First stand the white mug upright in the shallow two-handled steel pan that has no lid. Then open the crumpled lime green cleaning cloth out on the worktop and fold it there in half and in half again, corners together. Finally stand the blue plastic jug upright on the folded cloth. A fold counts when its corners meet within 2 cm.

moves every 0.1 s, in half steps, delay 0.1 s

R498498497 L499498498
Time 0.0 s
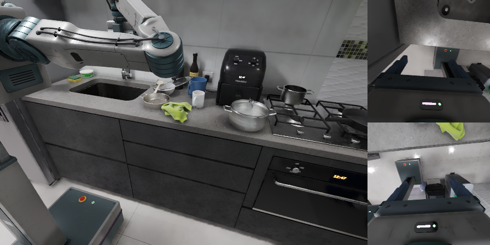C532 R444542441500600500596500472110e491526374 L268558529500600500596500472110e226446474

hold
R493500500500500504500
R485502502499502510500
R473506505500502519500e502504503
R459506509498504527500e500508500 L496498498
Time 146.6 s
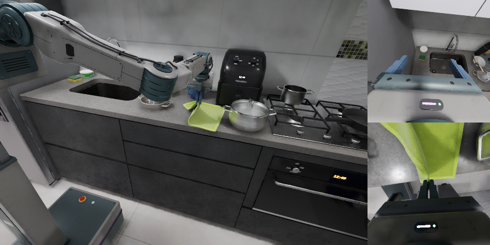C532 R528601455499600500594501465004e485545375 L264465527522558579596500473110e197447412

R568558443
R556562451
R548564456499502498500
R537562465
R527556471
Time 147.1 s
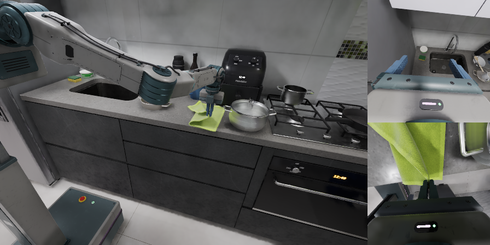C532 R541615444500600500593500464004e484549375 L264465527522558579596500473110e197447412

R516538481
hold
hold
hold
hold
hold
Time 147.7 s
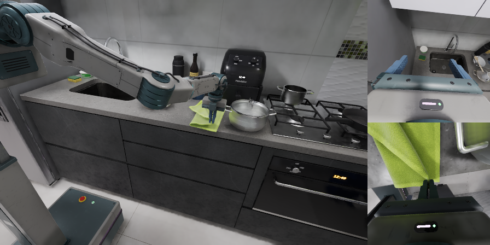C532 R543620442500600500593500464004e483552376 L264465527522558579596500473110e197447412

hold
R497496499
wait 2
R497510495
R498526489
R499540484
R499542484500500500540
R500530488500500500540
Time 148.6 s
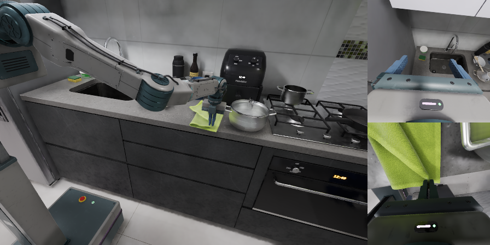C532 R543624441500600500593500464004e482554376 L264465527522558579596500473110e197447412

R499514494502500499540
R498504497502500499540
R498498497500500500540
R498496497500500500520
hold
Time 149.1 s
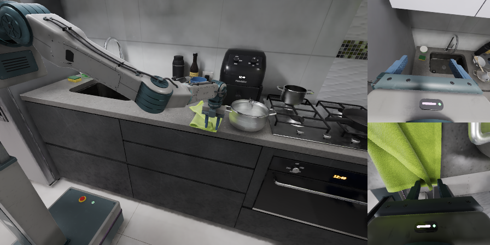C532 R544627440500600500593500464048e481555376 L264465526522558579596500473110e197447412

hold
hold
R497496499
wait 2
R497494499
R497474499
R497452502500500500478
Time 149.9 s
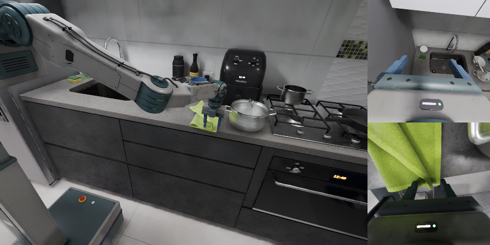C532 R544627440500600500593500464060e481555376 L264465527522558579596500473110e197447412

R490432522503500498500
R480424548505498497474
R466434582510496496500
R456448607511496495500
R450464623514494496500
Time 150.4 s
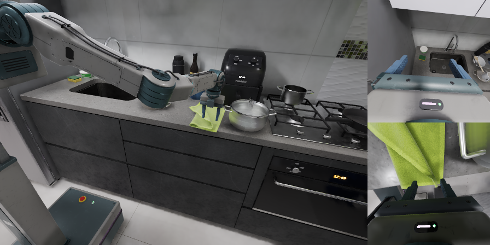C532 R540615450502600504594500465060e483552378 L264465526522558579596500473110e197447412

R448474632516494495500
R447482634516494495500
R445488635516496495500
R444494634516496495500
R444500634516494495500
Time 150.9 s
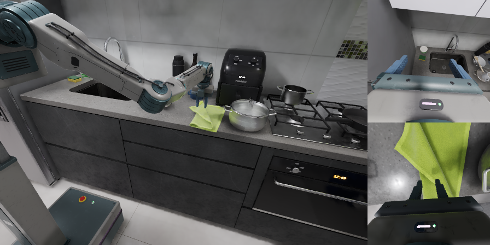C532 R531612474504599513595500468034e479563390 L264465527522558579596500473110e197447412

R443504632515494493500
R446508628516494495500
R453508610513496494500
R462506587511496495500
R476502555
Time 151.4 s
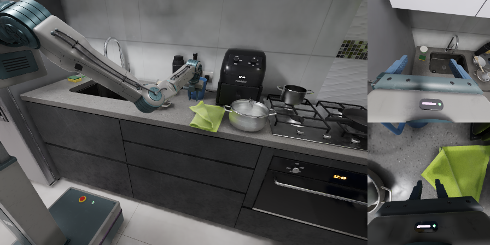C532 R521614499507597522596500472034e471574409 L264466527522558579596500473110e197447412

hold
hold
hold
hold
hold
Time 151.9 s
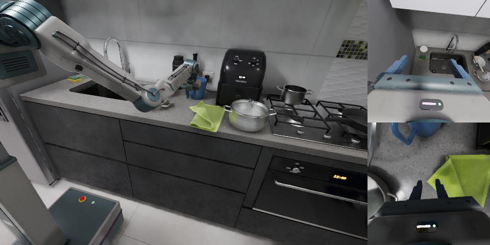C532 R519614504508597525596499472034e468576414 L264465526522558579596500473110e197447412

hold
hold
hold
R500498496
hold
hold
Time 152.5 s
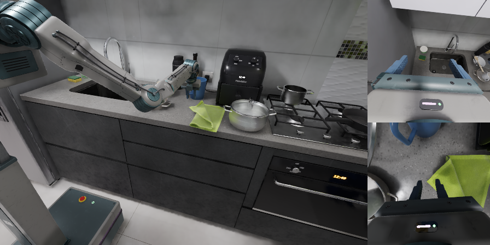C532 R519614504508597525596499472034e468576414 L264465527522558579596500473110e197447412

hold
R501500497500492500500
R500506496498482501500
R501510494498470501500
R502516492498462501500
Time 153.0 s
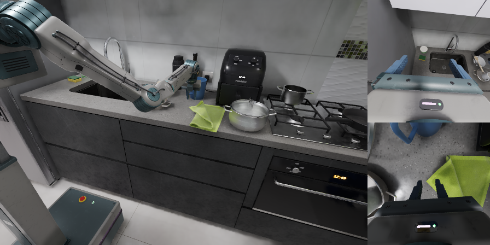C532 R519615503506597525598499480034e468576414 L264465527522558579596500473110e197447412

R504518491497456499500
R504520491497454499500
R504520491496452500500
R503520489496452500500
R503520489497452499500
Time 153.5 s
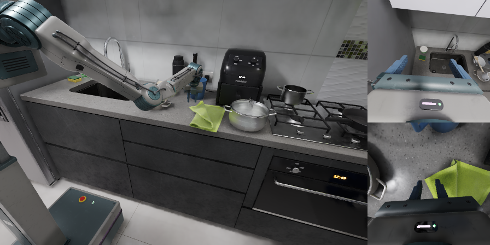C532 R520619502499597523600500507034e468575416 L264465527522558579596500473110e197447412

R503520489497452499503
R503522489497454499500
R503524489497458499500
R502534492497468499500
R500538496499480498500
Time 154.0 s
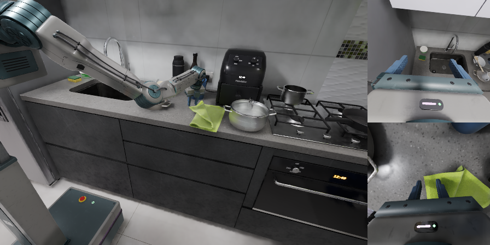C532 R521624500492598520593500538037e468574419 L264465527522558579596500473110e197447412

R499532498
hold
hold
R498500497500500500463
hold
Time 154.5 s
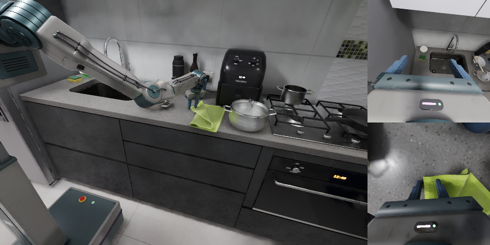C532 R521629500491598519590500544037e467575421 L264465527522558579596500473110e197447412

hold
hold
hold
hold
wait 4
R506474501503508501500
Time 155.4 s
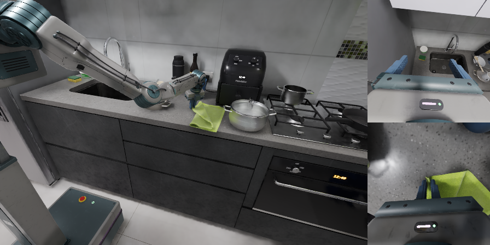C532 R521629500491598519590500544010e467575421 L264465527522558579596500473110e197447412

R512446504507516500500
R522408510513528499500
R535384514518534498500
R554376516520540497500
R574382517520542497500
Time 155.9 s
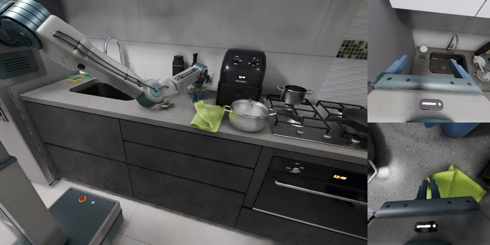C532 R525616502495596526595497530010e470572418 L264465527522558579596500473110e197447412

R593406517521544496500
R607434516520544495500
R614472509519544493500
R613506503519542493500
R606534495516540492500
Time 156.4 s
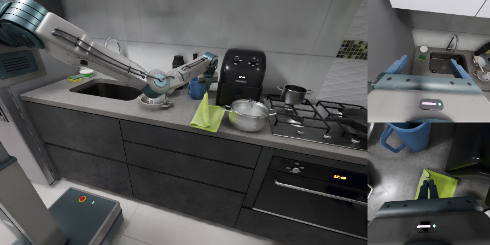C532 R544602505507592538600492500004e476563420 L264465527522558579596500473110e197447412

R598552491515538490500
R585564489513536490500
R572570491513534490500
R556568491511530491500
R543560490509526492500
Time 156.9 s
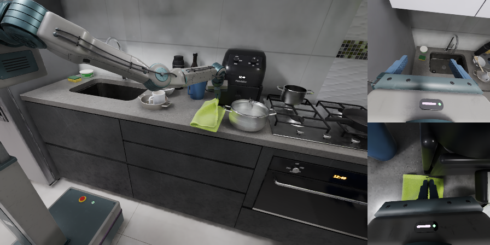C532 R562613504522587544596488475004e476558427 L264465526522558579596500473110e197447412

R525542491505518492500
hold
R502506496
hold
hold
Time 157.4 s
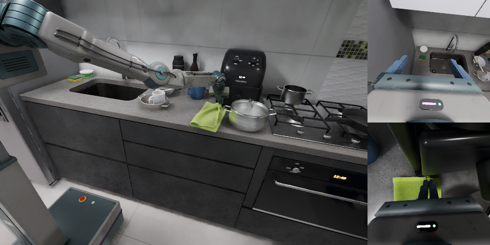C532 R567620503530585544593486465004e475557431 L264465527522558579596500473110e197447412

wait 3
R497496499
hold
hold
R504506495502506496500
R511516491505510492500
R515526486508514490500
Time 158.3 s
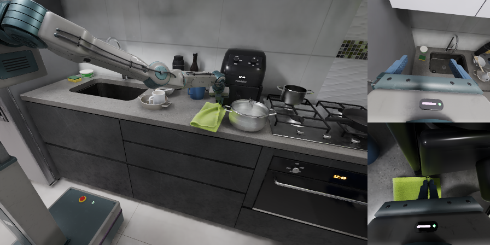C532 R567621502532584544592485463004e475558430 L264465527522558579596500473110e197447412

R517526485507514489540
R511518488506510491540
R506508494503506493540
R501500497501502497540
R499498498502500499540
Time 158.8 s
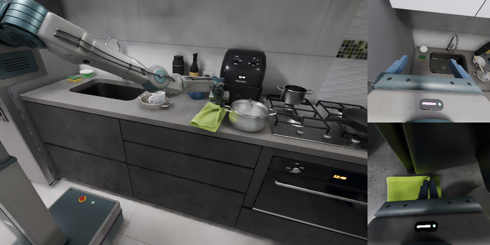C532 R570625501538581544588482457008e474561429 L264465526522558579596500473110e197447412

R499496498500500500527
R498496497
hold
hold
hold
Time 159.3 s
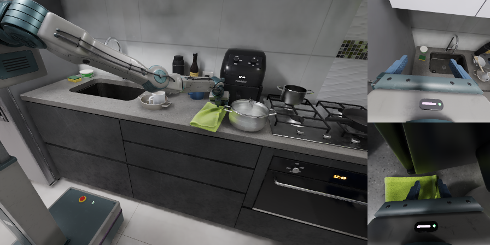C532 R570625501538581544588481457045e474561429 L264465527522558579596500473110e197447412

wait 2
R496492498
R494474494
R489448486500502500490
R483418473495504503492
R476398458489508509485
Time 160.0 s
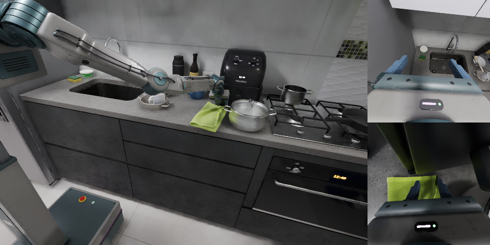C532 R569621500539581544588481457045e474562426 L264465527522558579596500473110e197447412

R470394436482512516500
R462404413474516523500
R456424388470520528500
R451444368469522529500
R445462355470524531500
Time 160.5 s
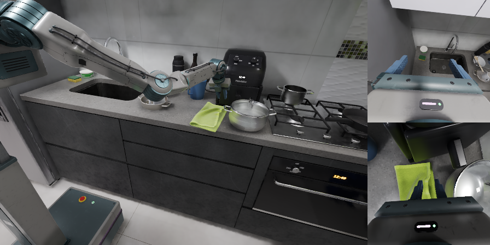C532 R563603485532590528586485451030e479561410 L264465527522558579596500473110e197447412

R443476347471526532500
R440490347472526534500
R441508353473526536500
R445540370474528537500
R451568391477528538500
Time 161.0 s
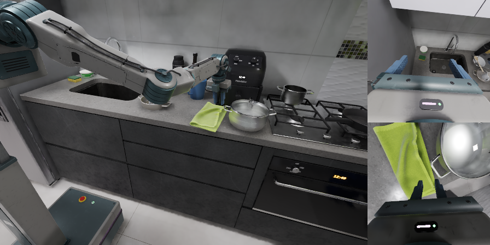C532 R552601457514599506579493439030e484553388 L264465526522558579596500473110e197447412

R462582420481526533500
R473580446485520528500
R484556467
hold
hold
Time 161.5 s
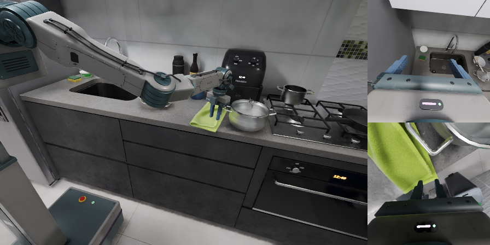C532 R547615444495600495570500428030e483555385 L264465527522558579596500473110e197447412

hold
hold
hold
hold
hold
